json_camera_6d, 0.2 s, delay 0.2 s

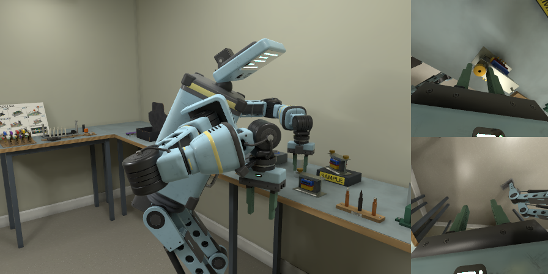R 147 197 870, 1 98 20, -83 -11 54, 49. L 427 142 1488, 1 98 20, 88 9 -47, 33. Base. Camera 541, -1 -98 -20
{"right": {"position": [0.147, 0.197, 0.870], "rotation": [-0.551, 0.174, -0.816, -0.834, -0.108, 0.541], "gripper": 0.049}, "left": {"position": [0.427, 0.142, 1.488], "rotation": [0.473, -0.183, 0.862, 0.881, 0.089, -0.465], "gripper": 0.033}, "base": [0.000, 0.000, 0.000]}

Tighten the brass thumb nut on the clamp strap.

{"right": {"position": [0.147, 0.197, 0.870], "rotation": [-0.551, 0.173, -0.816, -0.835, -0.107, 0.540], "gripper": 0.049}, "left": {"position": [0.427, 0.142, 1.487], "rotation": [-0.434, -0.179, 0.883, 0.901, -0.096, 0.423], "gripper": 0.033}, "base": [0.000, 0.000, 0.000]}
